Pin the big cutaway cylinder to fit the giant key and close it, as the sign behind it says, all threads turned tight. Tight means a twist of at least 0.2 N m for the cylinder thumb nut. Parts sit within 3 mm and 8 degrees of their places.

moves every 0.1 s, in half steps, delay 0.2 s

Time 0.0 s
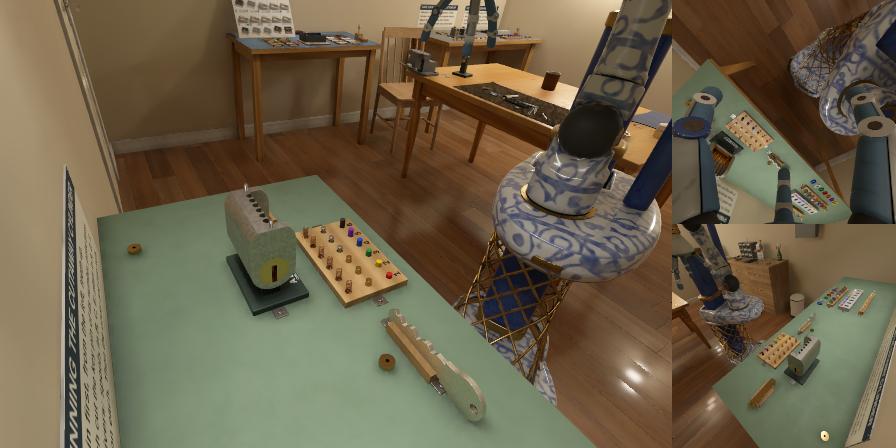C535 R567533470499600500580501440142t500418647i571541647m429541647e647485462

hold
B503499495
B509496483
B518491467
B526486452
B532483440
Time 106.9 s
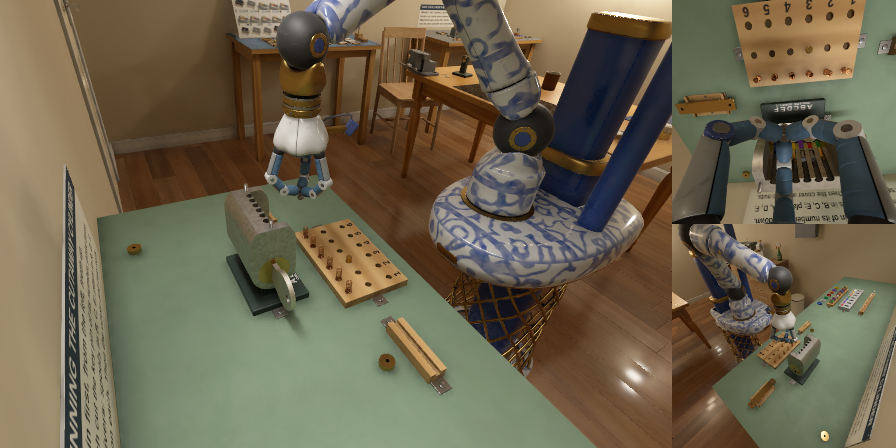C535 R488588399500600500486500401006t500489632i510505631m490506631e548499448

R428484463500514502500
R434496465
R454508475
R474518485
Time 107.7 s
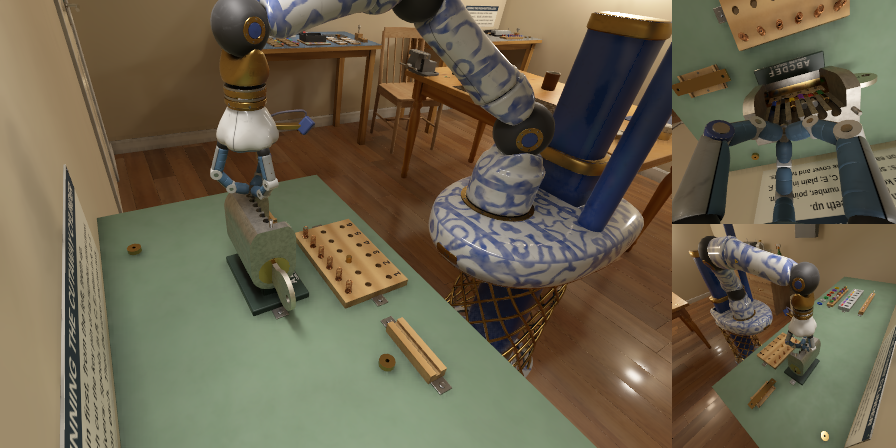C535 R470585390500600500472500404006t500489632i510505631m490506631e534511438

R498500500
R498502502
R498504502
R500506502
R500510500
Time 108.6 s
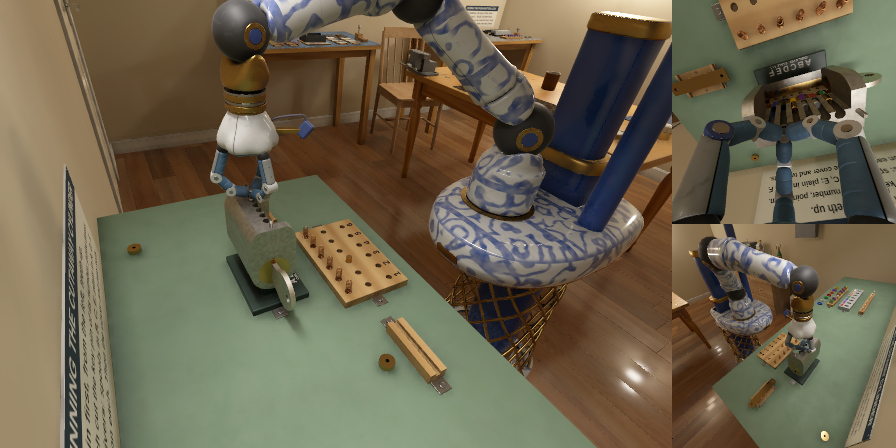C535 R470587390499600500472499404006t500489631i510505631m490506631e534511439

Rt500501500i500499500m500501501
Rt500498501i502501501
Rt500497500i503501500m498502500
Rt500497500i503501500m497502500
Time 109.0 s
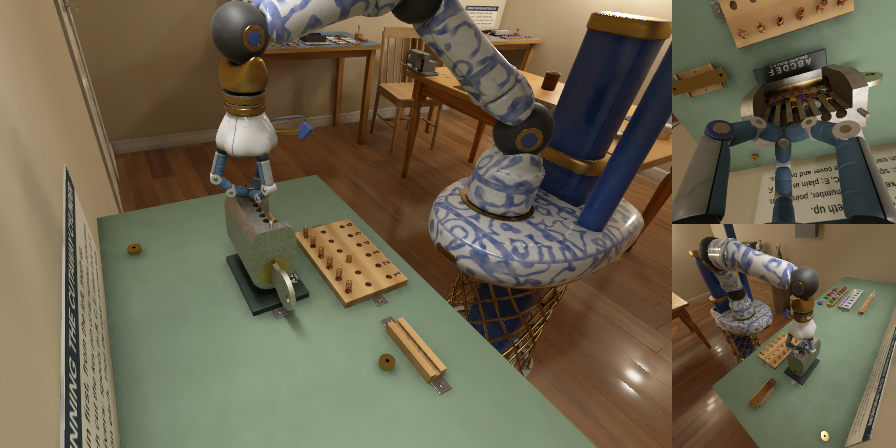C535 R469587390499600500472499404004t500490631i509505631m491504631e534511439

Rt500497500
Ri502501501m498501501
hold
Rt500499501i501501501
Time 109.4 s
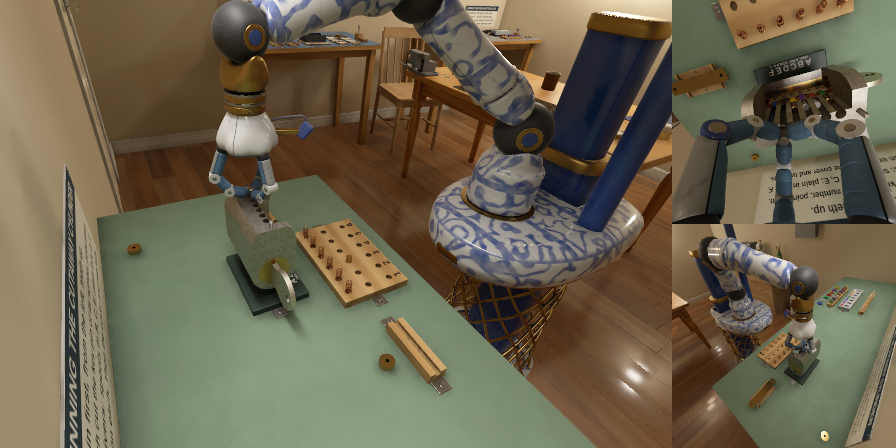C535 R469587390499600500472499404011t500486632i512506631m488507631e534511439

Rm499501501
Rt500497501i502502501m498502501
hold
Rm498501500
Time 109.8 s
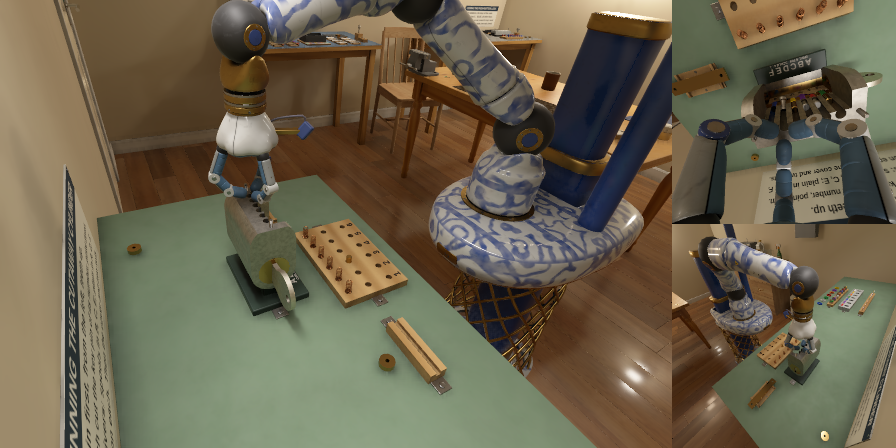C535 R469587390499600500472499404014t500485632i513507632m487507632e534511439

Rm499500500
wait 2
R504484501
R507472504
R522476512
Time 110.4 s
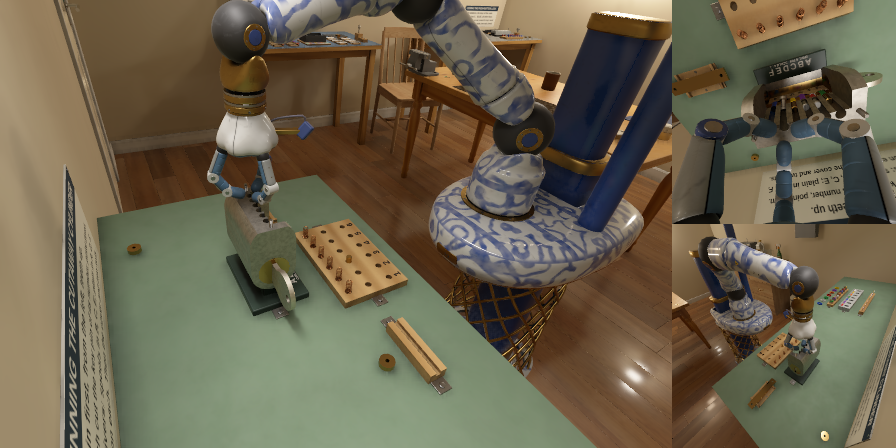C535 R469587390499600500472499404018t500482633i515508633m485509632e534511439

R540490522
R565504533
R582522537500504500500
R588544530500508498500
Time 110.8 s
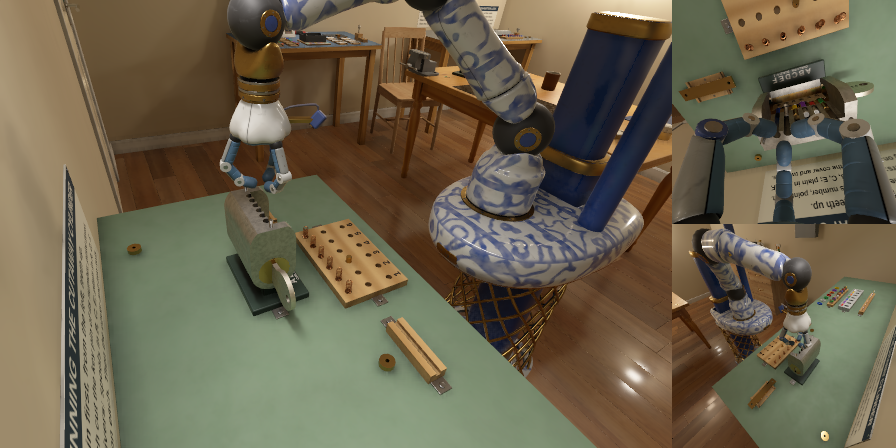C535 R476583393499600499472499404018t500482633i515509633m485509632e539506441

R585562515500512498500e538474514
R581574502500514498500
R580578499500514498500
R576578497500514498500
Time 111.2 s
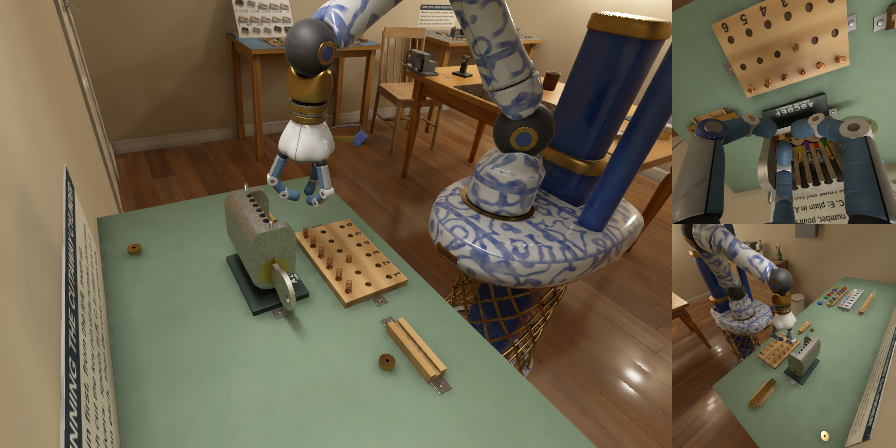C535 R494594398499600500466499406018t500482633i515509633m485509632e550497446

R574576496500516498500
R564572498500514498500
R545562499500508500500
R525560499498504500500
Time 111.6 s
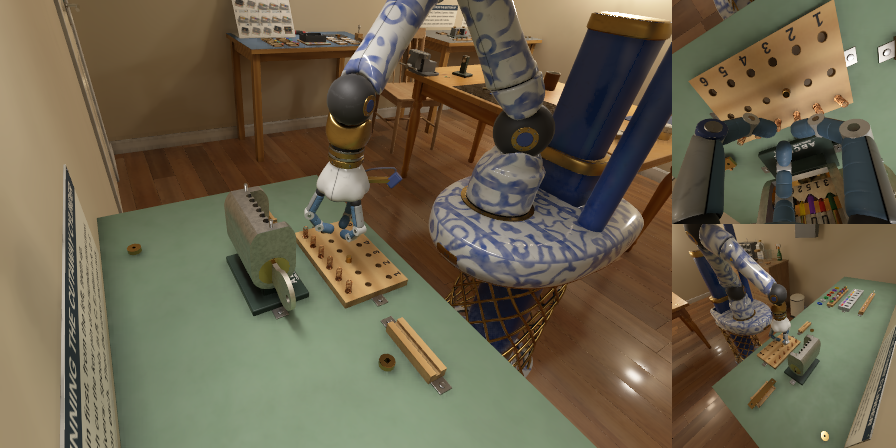C535 R510610397500600500456500410018t500482633i515509633m485509632e553495443

R511556498
R504546499
R502532500
R500516500
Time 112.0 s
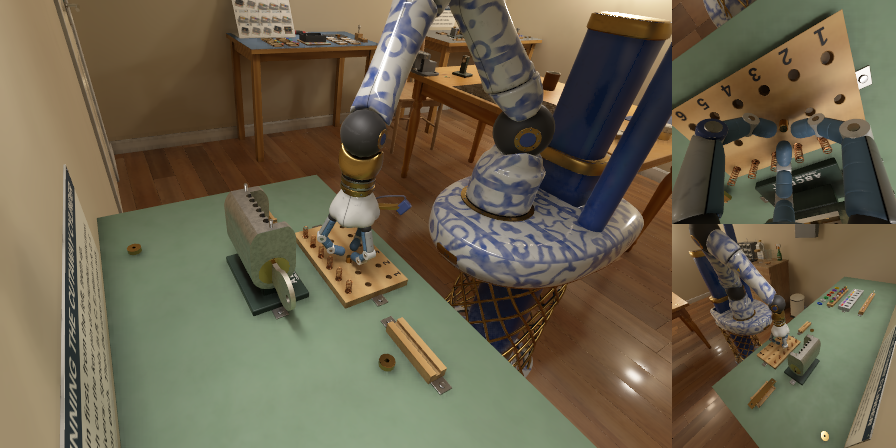C535 R514623397500600500453500411018t500482633i515509633m485509632e548498440

hold
hold
hold
hold
Rt500503500i497498500m502499500
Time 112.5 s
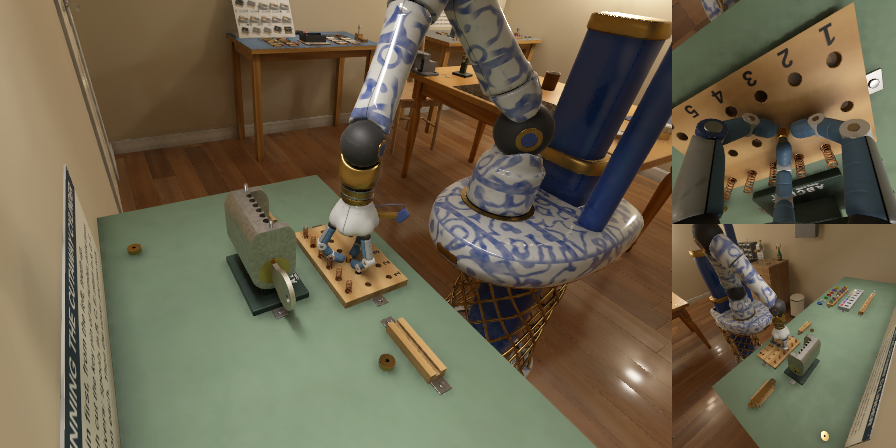C535 R515626397500600500454500411018t500482633i515509633m485509632e545500439

Rt500505500i496497500m504498500
Rt500505500i495497500
Rt500505500i495497500m504498500
Rt500505500i495497500m504497500
Rt500501499i498499498m502499499
Rt500503496i494497494m506496495
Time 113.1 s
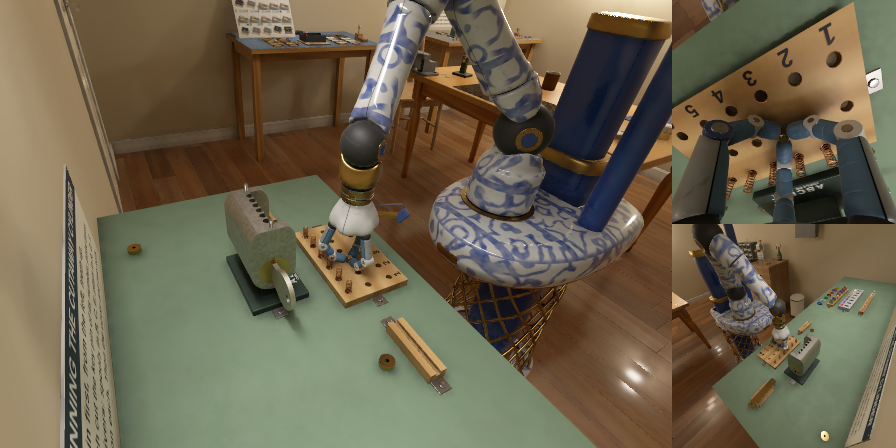C535 R515626397500600500454500411009t500488633i510506633m488507633e546500439

Rt500507494i490495491m510494492
R500498500i490494492m510494492
R500484500e506494509
R498468502e516488513
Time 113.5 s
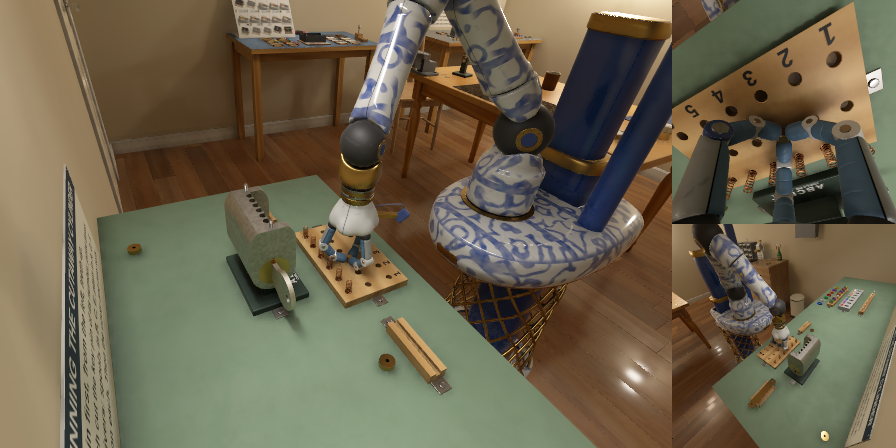C535 R515626397500600500454500411006t500488632i509505632m490506632e546500439

R493450503e526482515
R485438501e531480516
R467432504500496500500
R444430507500492500500
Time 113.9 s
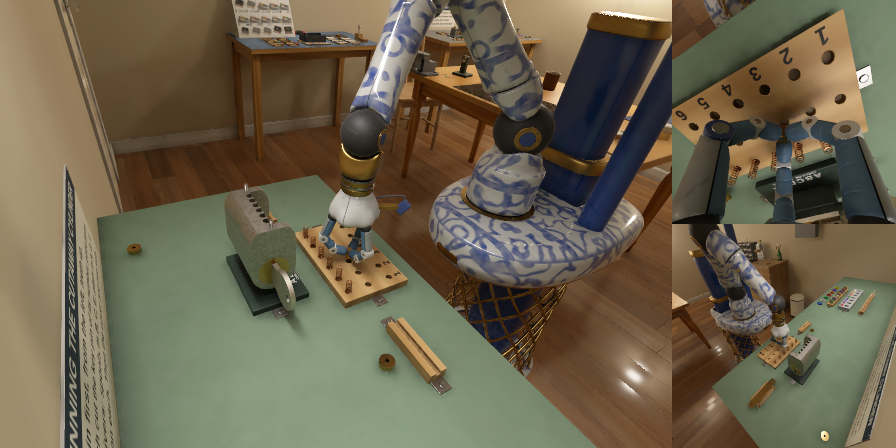C535 R514620397500600499453499411006t500489632i509505632m490506632e549498441

R431428509500490498500
R427426510500490498500
R427426508500490500500
R425428508502490500500
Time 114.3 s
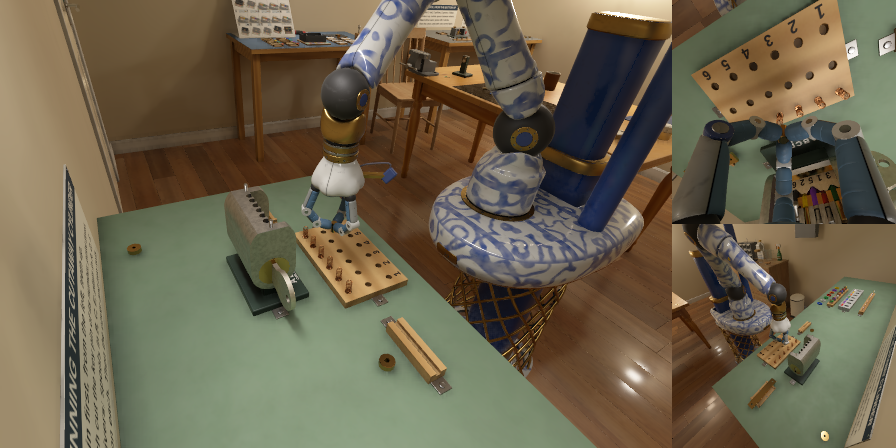C535 R504605398500600500458500409006t500489632i509505632m490506632e552496445

R424430505502490500500
R422436501500492500500
R419454488500494502500e451538490
R417474476
